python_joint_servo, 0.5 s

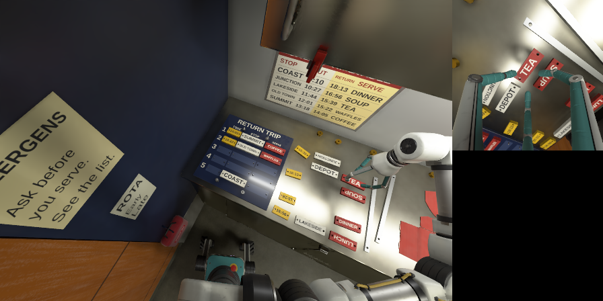R joints 119 79 -89 82 -89 109 21, 517 -523 60, 0 2 -100, -95 30 0, 57, tips 0 -35 199, 30 17 200, -30 18 199. Torso joints 201. Base. Camera 213 -5 820, 45 5 -89, 10 -99 -1
arm.servo_j([2.077, 1.375, -1.549, 1.427, -1.548, 1.895, 0.360])
arm.gripper.move(0.057)
arm.move_thumb(0.000, -0.035, 0.199)
arm.move_index(0.030, 0.017, 0.200)
arm.move_middle(-0.030, 0.018, 0.199)
torso.move(0.201)
base.move(0.000, 0.000, 0.000)

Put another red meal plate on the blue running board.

arm.servo_j([2.039, 1.406, -1.558, 1.428, -1.568, 1.856, 0.424])
arm.gripper.move(0.056)
arm.move_index(0.029, 0.018, 0.200)
arm.move_middle(-0.029, 0.018, 0.200)
